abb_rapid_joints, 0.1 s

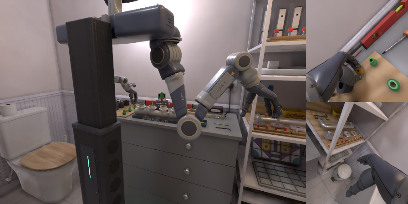R joints 103 29 -30 118 22 -105 1, 209 -565 188, 0 1 -100, 50 -87 -1, 96, tips 15 -12 123, 21 106 124, 4 106 125, -13 107 122, -28 104 102. L joints 57 71 -98 67 65 -39 15, 615 351 51, 1 0 -100, -100 6 -1, 14, tips 15 -32 124, 24 -62 125, 6 -59 125, -10 -40 63, -21 -39 56. Torso joints 681. Base. Camera -524 -485 388, 85 47 -24, 48 -88 -1
T_ROB_R: MoveAbsJ [103.2,28.7,-29.8,118.4,21.9,-105.0,1.2], vmax, fine, tool0;
T_ROB_R: g_MoveTo 96.0;
T_ROB_R: Set_thumb [15.0,-12.0,123.1];
T_ROB_R: Set_index [21.1,105.6,124.2];
T_ROB_R: Set_middle [4.0,106.3,125.3];
T_ROB_R: Set_ring [-12.5,106.7,121.6];
T_ROB_R: Set_little [-28.1,104.4,102.2];
T_ROB_L: MoveAbsJ [56.9,71.0,-97.6,67.2,65.4,-39.4,15.5], vmax, fine, tool0;
T_ROB_L: g_MoveTo 13.6;
T_ROB_L: Set_thumb [15.4,-32.1,123.9];
T_ROB_L: Set_index [23.8,-62.1,125.2];
T_ROB_L: Set_middle [6.3,-59.3,125.3];
T_ROB_L: Set_ring [-10.1,-40.0,62.7];
T_ROB_L: Set_little [-20.9,-39.3,56.2];
Set_torso [680.8];
Set_base [0.0,0.0,0.0];

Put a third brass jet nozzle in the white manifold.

T_ROB_R: MoveAbsJ [103.3,28.6,-29.8,118.4,21.9,-104.9,1.1], vmax, fine, tool0;
T_ROB_L: MoveAbsJ [58.9,73.3,-98.7,75.2,64.9,-41.4,17.6], vmax, fine, tool0;
T_ROB_L: g_MoveTo 0.0;
T_ROB_L: Set_thumb [16.1,-41.6,121.4];
T_ROB_L: Set_index [22.8,-56.0,123.0];
T_ROB_L: Set_middle [6.4,-54.3,123.5];
T_ROB_L: Set_ring [-10.1,-40.0,60.4];
T_ROB_L: Set_little [-20.0,-39.9,54.0];
Set_base [-0.2,0.2,0.0];
